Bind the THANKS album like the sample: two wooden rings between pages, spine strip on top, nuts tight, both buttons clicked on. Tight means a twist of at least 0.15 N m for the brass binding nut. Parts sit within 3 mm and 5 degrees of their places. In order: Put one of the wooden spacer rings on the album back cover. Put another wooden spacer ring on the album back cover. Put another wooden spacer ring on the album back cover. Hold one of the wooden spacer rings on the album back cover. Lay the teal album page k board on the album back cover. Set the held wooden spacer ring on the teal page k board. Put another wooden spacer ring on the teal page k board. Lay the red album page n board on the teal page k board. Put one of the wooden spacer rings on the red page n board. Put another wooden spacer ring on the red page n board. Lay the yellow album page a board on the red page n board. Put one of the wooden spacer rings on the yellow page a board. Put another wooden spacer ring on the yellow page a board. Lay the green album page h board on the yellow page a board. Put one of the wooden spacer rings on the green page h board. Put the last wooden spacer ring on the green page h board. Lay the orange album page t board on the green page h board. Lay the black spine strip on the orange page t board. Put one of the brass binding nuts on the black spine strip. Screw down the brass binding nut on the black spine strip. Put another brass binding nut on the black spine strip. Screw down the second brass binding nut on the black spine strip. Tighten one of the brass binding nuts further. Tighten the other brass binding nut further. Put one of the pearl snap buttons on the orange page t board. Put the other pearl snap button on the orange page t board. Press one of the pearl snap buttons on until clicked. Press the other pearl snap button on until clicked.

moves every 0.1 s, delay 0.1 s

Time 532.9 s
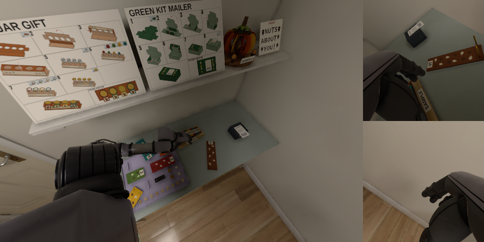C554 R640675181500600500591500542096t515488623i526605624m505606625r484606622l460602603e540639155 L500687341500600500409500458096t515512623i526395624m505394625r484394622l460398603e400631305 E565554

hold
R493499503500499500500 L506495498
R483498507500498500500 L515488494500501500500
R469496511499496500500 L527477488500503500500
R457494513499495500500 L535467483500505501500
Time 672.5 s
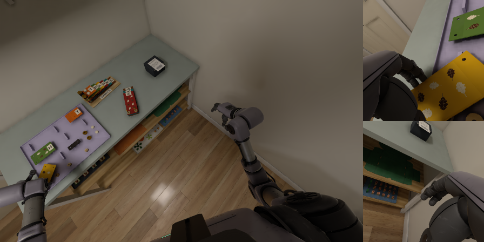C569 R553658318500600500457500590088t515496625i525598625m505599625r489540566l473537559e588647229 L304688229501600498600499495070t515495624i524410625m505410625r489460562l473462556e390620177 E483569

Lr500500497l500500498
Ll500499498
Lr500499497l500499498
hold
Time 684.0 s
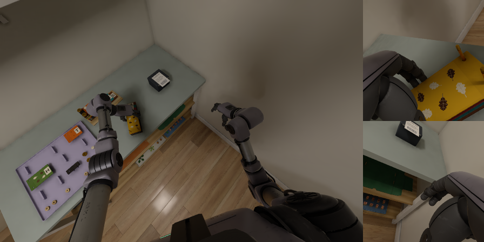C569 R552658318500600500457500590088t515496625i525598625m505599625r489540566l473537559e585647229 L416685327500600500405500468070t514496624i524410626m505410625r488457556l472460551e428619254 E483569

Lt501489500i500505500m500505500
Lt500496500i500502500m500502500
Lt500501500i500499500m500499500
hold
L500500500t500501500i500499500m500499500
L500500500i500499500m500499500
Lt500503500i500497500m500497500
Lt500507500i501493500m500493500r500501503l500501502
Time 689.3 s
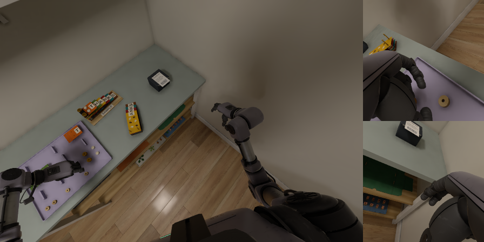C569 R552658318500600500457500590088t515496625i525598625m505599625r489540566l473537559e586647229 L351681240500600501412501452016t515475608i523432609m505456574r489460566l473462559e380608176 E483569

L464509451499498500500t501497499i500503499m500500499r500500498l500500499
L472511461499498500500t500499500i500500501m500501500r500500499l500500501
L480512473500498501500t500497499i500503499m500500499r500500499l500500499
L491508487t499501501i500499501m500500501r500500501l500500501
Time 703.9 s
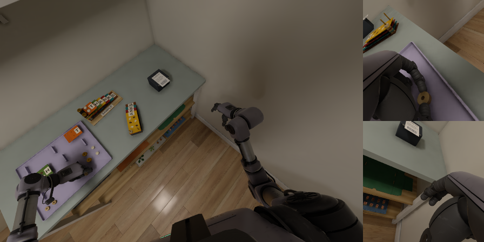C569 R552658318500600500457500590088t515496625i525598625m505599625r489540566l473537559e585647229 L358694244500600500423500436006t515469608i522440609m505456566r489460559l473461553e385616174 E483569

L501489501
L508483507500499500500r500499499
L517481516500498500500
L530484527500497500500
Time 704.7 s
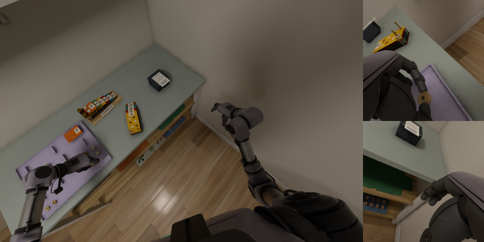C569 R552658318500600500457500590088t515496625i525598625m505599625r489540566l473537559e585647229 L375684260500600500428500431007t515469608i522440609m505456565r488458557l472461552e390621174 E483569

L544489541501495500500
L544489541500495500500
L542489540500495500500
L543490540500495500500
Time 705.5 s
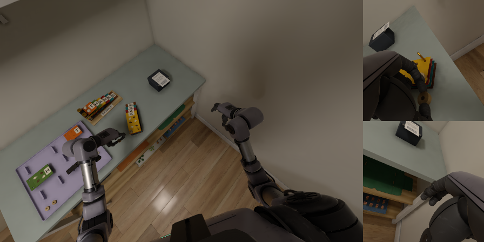C569 R552658318500600500457500590088t515496625i525598625m505599625r489540566l473537559e585647229 L411675293500600500439500421007t515469608i522440609m505456565r488458557l472461552e426646205 E483569

L541490538500495501500
L533492530500496500500
L522494521500497500500
L512497512
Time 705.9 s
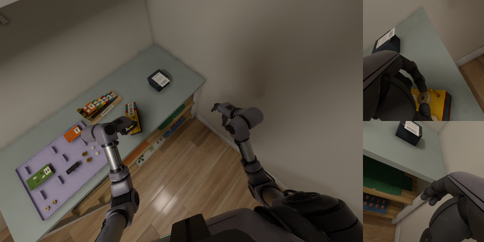C569 R552658318500600500457500590088t515496625i525598625m505599625r489540566l473537559e585647228 L426672307500600500444500417007t515469608i522440609m505456565r488458557l472461552e444646220 E483569

L508498507
hold
L501500501
hold
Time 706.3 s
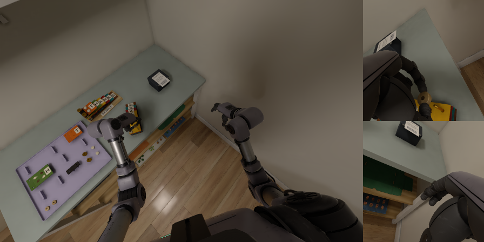C569 R552658318500600500457500590088t515496625i525598625m505599625r489540566l473537559e585647229 L429671309500600500445500417007t515469608i522440609m505456565r488458557l472461552e447645222 E483569

hold
L500509500
L499518500
L500520500
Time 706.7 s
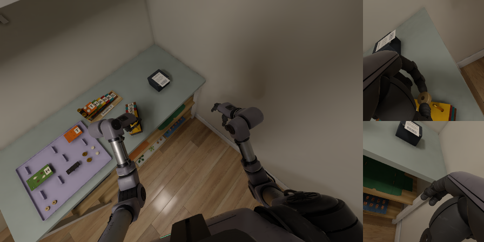C569 R552658318500600500457500590088t515496625i525598625m505599625r489540566l473537559e586647229 L429674309500600500445500417007t515469608i522440609m505456565r488458557l472461552e447646221 E483569

L500515500t502496498
L500511500
L500511500
L500515500
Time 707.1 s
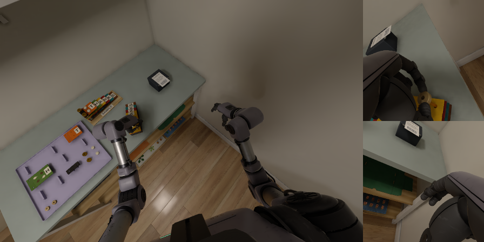C569 R552658318500600500457500590088t515496625i525598625m505599625r489540566l473537559e586647229 L429680309500600500445500417007t516469608i522439609m505456565r488458557l472461552e447646220 E483569

L500518500
L500516499
L500511500
L500505500
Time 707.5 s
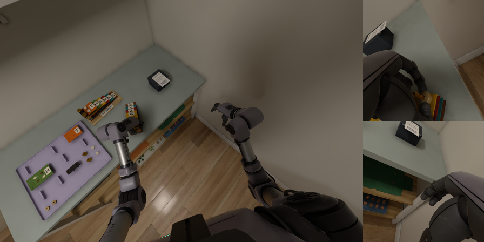C569 R552658318500600500457500590088t515496625i525598625m505599625r489540566l473537559e585647229 L429686309500600500445500417007t516469608i522440609m505456565r488458557l472461552e447647219 E483569

hold
L500500500
hold
Lt501497500i500503499
Lt500499500i500501500
Lt500501500i500499500
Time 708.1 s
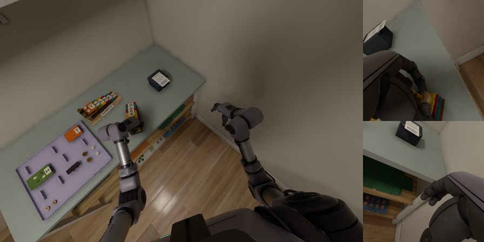C569 R552658318500600500457500590088t515496625i525598625m505599625r489540566l473537559e585647229 L429687309500600500445500417007t516469608i522439609m505456565r488458557l472461552e447647219 E483569

hold
Lt500501499i500499499
Lt500501500i500499500
Lt500503500i500497500
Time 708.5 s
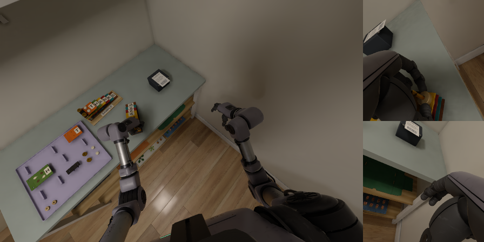C569 R552658318500600500457500590088t515496625i525598625m505599625r489540566l473537559e585647229 L429687309500600500445500417009t516471608i522438609m505456565r488458557l472461552e447647219 E483569

Lt500504500i501495500m500501503r500501503l500501502
Lm500501505r500501505l500501504
Lm500501507r500502506l500501505
Lm500500506r500501505l500501504
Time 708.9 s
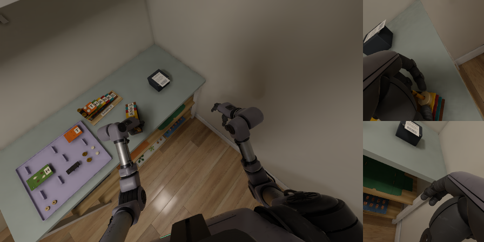C569 R552658318500600500457500590088t515496625i525598625m505599625r489540566l473537559e586647229 L429687309500600500445500417015t516475608i523433609m505457569r489459561l473462555e447647219 E483569

Ll500501503
L500498500t499500501r500500502
L500492500m500500501l500500501
L499484499500499500500r500500501
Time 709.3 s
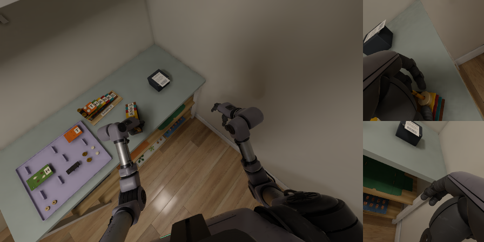C569 R552658318500600500457500590088t515496625i525598625m505599625r489540566l473537559e585647229 L429686309500600500445500417015t516475608i523433609m505457573r489460565l473463559e447647219 E483569

L496473493500495500500
L491465484500490500500
L483466471500483500500
L476473460500477500500
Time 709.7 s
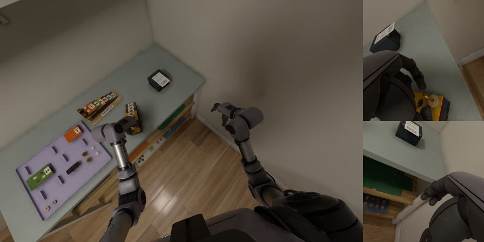C569 R552658318500600500457500590088t515496625i525598625m505599625r489540566l473537559e586647229 L425673303500600500456500410015t515475609i523433609m505457574r489460566l473462559e446648214 E483569

L473476453499473500500
L472477451499472499500
L474479455500473499500
L475480458500475500500
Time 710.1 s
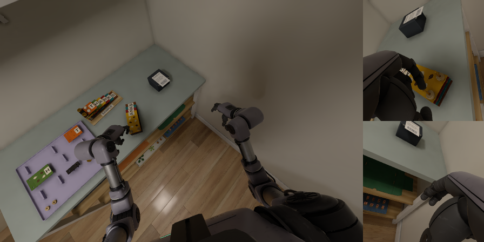C569 R552658318500600500457500590088t515496625i525598625m505599625r489540566l473537559e586647229 L416664287500600500488500401015t515475609i523433609m505457574r489460566l473462559e437650193 E483569

L481484467500480500500
L487488477499486500500
L493494489499493500500
hold
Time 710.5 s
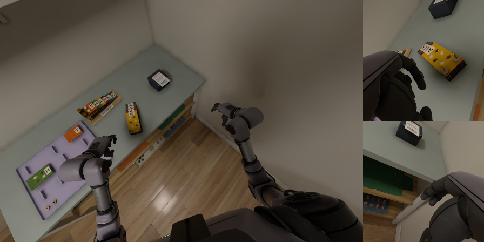C569 R552658318500600500457500590088t515496625i525598625m505599625r489540566l473537559e586647229 L409658275500600500514500401015t515475609i523433609m505457574r489460566l473462559e430647182 E483569

hold
hold
B500501502
B500505508
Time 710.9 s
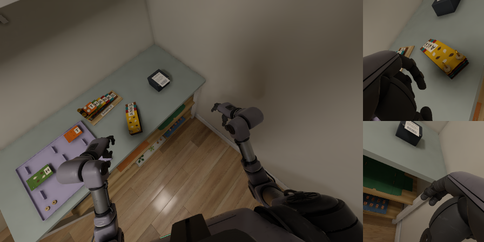C569 R552658318500600500457500590088t515496625i525598625m505599625r489540566l473537559e585647229 L408658274500600500514500401015t515475609i523433609m505457574r489460566l473462559e430647181 E483569

B501510518
L499500499 B501516529
B502522539
B502527547
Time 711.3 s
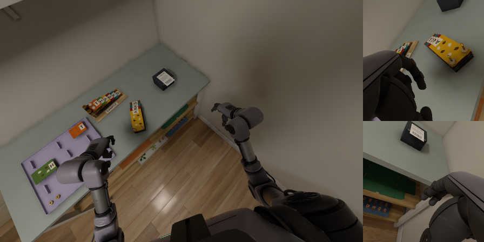C567 R542658326500600500452500588088t515496625i525598625m505599625r489540566l473537559e580647239 L401658274500600500520500402015t515475609i523433609m505457574r489460566l473462559e428648183 E483569

B503531556
B502535564
B502539569
B502542574
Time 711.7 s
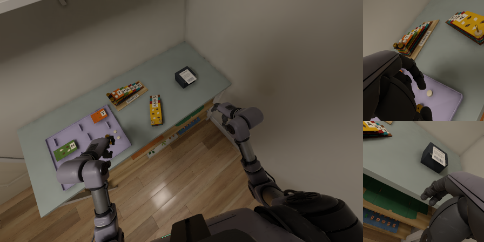C568 R542658319500600500452500588088t515496625i525598625m505599625r489540566l473537559e577647233 L401658269500600500519500402015t515475609i523433609m505457574r489460566l473462559e426648174 E483569

B503544579
B503546582
B502549587
B502549587
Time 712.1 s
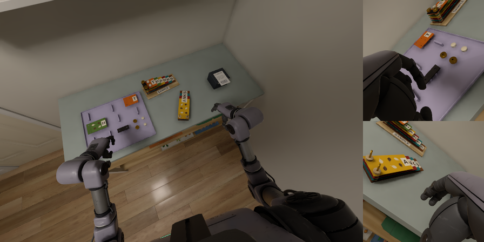C569 R542664316500600500451500587088t515496625i525598625m505599625r489540566l473537559e577653230 L402664263500600500521500402015t515475609i523433609m505457574r489460566l473462559e427653168 E483569

B502548587
B502547585
B502546582
B502544578
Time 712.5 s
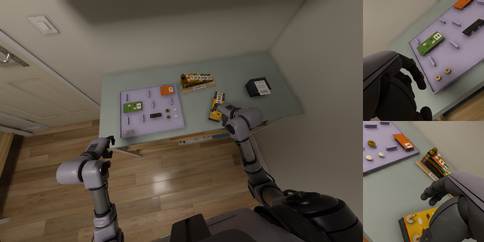C568 R541660321500600500452501588088t515496625i525598625m505599625r489540566l473537559e577649235 L401660269500600500520500402015t515475609i523433609m505457574r489460566l473462559e426649174 E483569

B502541573
B502538569
B502535563
B502530555
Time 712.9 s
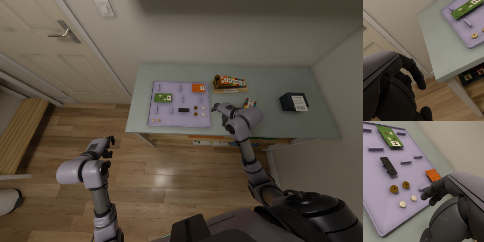C569 R543658319500600500452501588088t515496625i525598625m505599625r489540566l473537559e579647233 L402658268500600500519500402015t515475609i523433609m505457574r489460566l473462559e428647175 E483569

B502526547
B502520537
B502515526
B501509516
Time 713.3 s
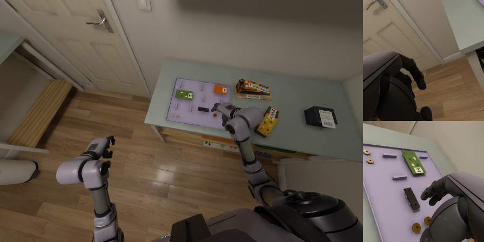C569 R552660319500600500454500589088t515496625i525598625m505599625r489540566l473537559e588649231 L411659270500600500517500402015t515475609i523433609m505457574r489460566l473462559e435649178 E483569

B501504507
hold
hold
hold
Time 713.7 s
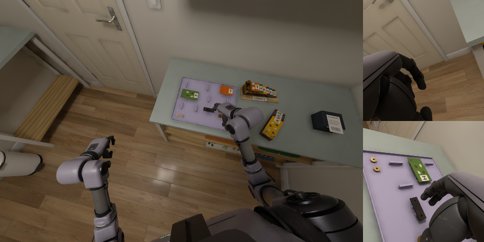C570 R554661316500600500456500590088t515496625i525598625m505599625r489540566l473537559e589650227 L411661270500600500515500401015t515475609i523433609m505457574r489460566l473462559e434651178 E483569

hold
R492504512500504500500t500499499i500501500m500501500
R484509526500509500500
R473513539500513500500t500499500
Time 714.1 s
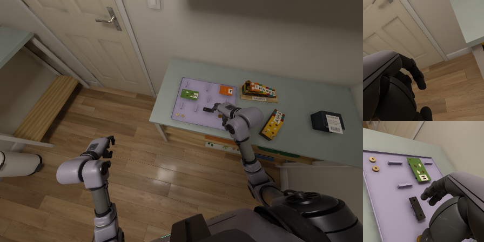C570 R552662318500600500459500591089t515495624i525599625m505599625r489540566l473537559e579653230 L411661270500600500516500401015t515475609i523433609m505457574r489460566l473462559e434651178 E483569

R469515545501514500500
R468516547501515499500
R467516548501516499500
R466516549501516499500
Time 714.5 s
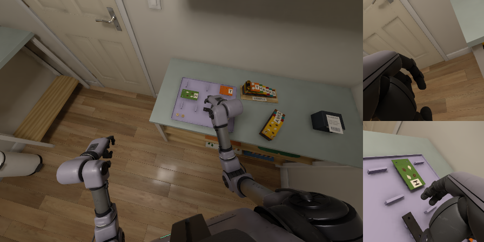C570 R540669336500600500478500598090t515494625i525599625m505599625r489540566l473537559e553651241 L411661270500600500516500401015t515475609i523433609m505457574r489460566l473462559e434651178 E483569

R466515549501516500500
R467516549501516500500
R467516548501516500500
R468515547502515500500
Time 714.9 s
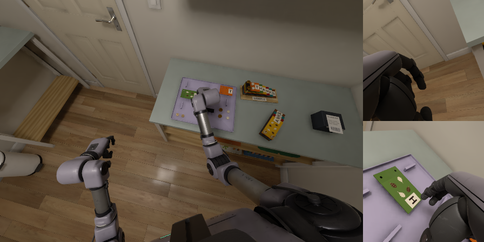C570 R527675355500600499500501600090t515494625i525599625m505599625r489540566l473537559e539644256 L411661270500600500516500401015t515475609i523433609m505457574r489460566l473462559e434651178 E483569

R469515546502515499500
R476514535502512500500
R484512522501507500500
R493509510501504500500
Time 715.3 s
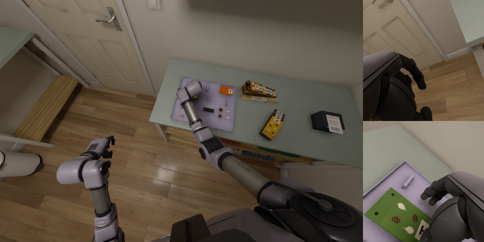C570 R516681371500600501518499598090t515494625i525599625m505599625r489540566l473537559e532633269 L411661270500600500516500401015t515475609i523433609m505457574r489460566l473462559e434651178 E483569

R496506506
hold
hold
R501500500
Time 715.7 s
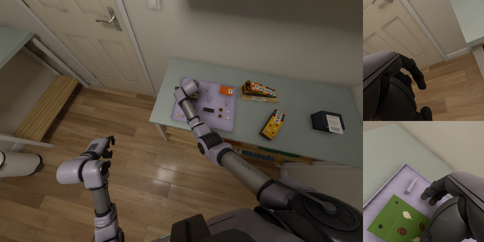C570 R514683374500600501521499598090t515494625i525599625m505599625r489540566l473537559e532632271 L411661270500600500516500401015t515475609i523433609m505457574r489460566l473462559e434651178 E483569

hold
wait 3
R501500500
hold
hold
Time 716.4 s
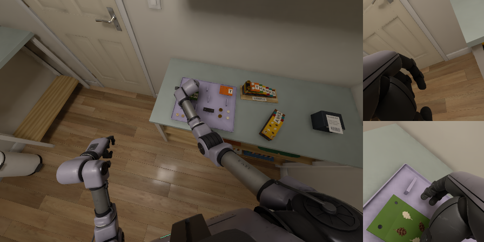C570 R514683374500600501521499598090t515494625i525599625m505599625r489540566l473537559e532632271 L411661270500600500516500401015t515475609i523433609m505457574r489460566l473462559e434651178 E483569

hold
R501511500500501500500
R501521501
R501521500
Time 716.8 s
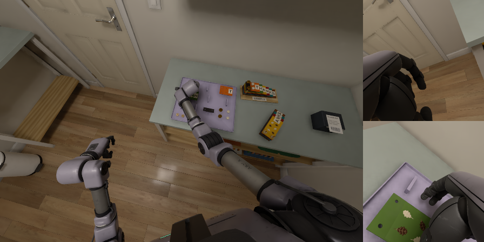C570 R515687374500600501521499598090t515494625i525599625m505599625r489540566l473537559e532631271 L411661270500600500516500401015t515475609i523433609m505457574r489460566l473462559e434651178 E483569

R500514500
R500507500
hold
hold
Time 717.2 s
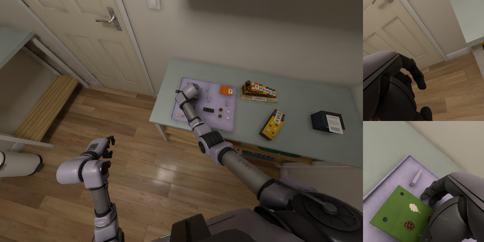C570 R515691374500600501521499598090t515494625i525599625m505599625r489540566l473537559e533631272 L411661270500600500516500401015t515475609i523433609m505457574r489460566l473462559e434651178 E483569

hold
Rt500502500i500497500m500496500
Rt500506500i499493500m500493500
Rt500509500i499490500m500490500
Rt500510500i499490500m500489501
Rt500509499i500496500m500495500
